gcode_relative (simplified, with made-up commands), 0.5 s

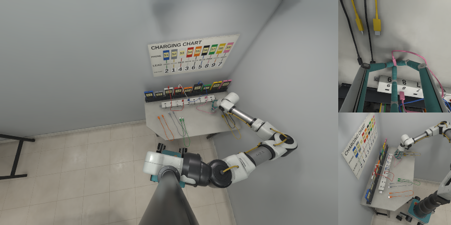R 568 -299 16, 19 13 -97, -10 99 12, 6, tips 0 -9 199, 11 6 200, -6 3 198. Base. Camera 37 1 1080, 35 8 -93, 20 -98 -1

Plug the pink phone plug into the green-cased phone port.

G91 G1 X0.2 Y-0.2 Z-0.5 A0.0 B0.0 C0.0 S3.8
M100 (thumb) 0.0 -2.3 0.8
M100 (index) 6.5 3.6 2.4
M100 (middle) -3.2 0.7 0.7
